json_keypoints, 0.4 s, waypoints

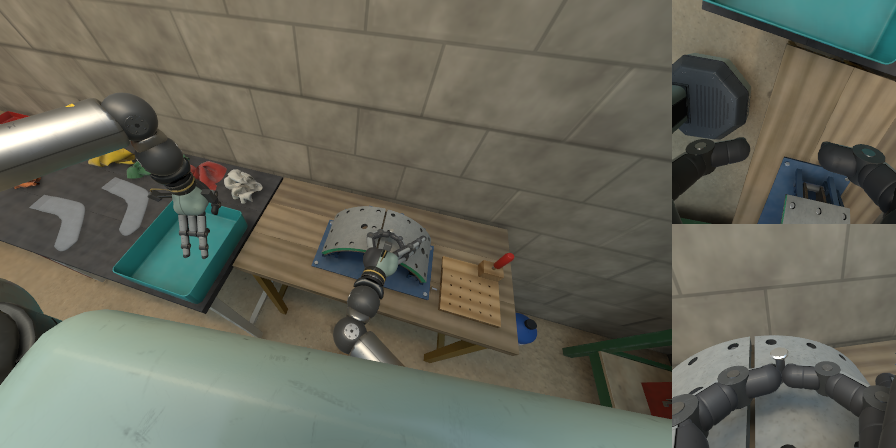R 522 -82 1038, 96 -26 -13, -26 -96 2, 0, tips 0 -11 129, 23 86 142, 0 6 131, -23 79 145. L 435 414 1093, 0 -1 -100, 99 10 0, 45, tips 0 33 129, 23 -103 129, 0 -31 131, -23 -102 130. Base. Head 10 56. Camera 124 15 1647, 55 10 -83, 17 -98 0
{"right": {"points": [407.2, -50.2, 1053.4, 524.5, -72.0, 1037.5, 519.3, -91.3, 1037.9], "thumb": [0.0, -11.2, 129.3], "index": [23.0, 85.8, 142.0], "middle": [0.0, 6.4, 131.0], "ring": [-23.0, 79.4, 144.8]}, "left": {"points": [434.9, 415.7, 1213.4, 467.7, 417.6, 1093.5, 402.6, 410.8, 1093.4], "thumb": [0.0, 32.5, 129.2], "index": [23.0, -102.8, 129.1], "middle": [0.0, -30.6, 130.6], "ring": [-23.0, -102.1, 129.5]}, "base": [0.0, 0.0, 0.000], "head": [0.174, 0.977]}

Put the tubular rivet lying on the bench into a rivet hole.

{"right": {"points": [411.0, -51.1, 1054.0, 528.4, -72.6, 1037.9, 523.1, -92.3, 1038.4], "thumb": [0.0, -5.4, 126.2], "index": [23.0, 85.7, 142.0], "middle": [0.0, -3.6, 124.8], "ring": [-23.0, 79.3, 144.8]}, "left": {"points": [433.9, 415.7, 1214.0, 466.7, 417.7, 1094.0, 401.7, 410.9, 1094.0], "thumb": [0.0, 32.5, 129.4], "index": [23.0, -103.0, 129.0], "middle": [0.0, -31.3, 131.3], "ring": [-23.0, -102.3, 129.3]}, "base": [0.0, 0.2, 0.000]}
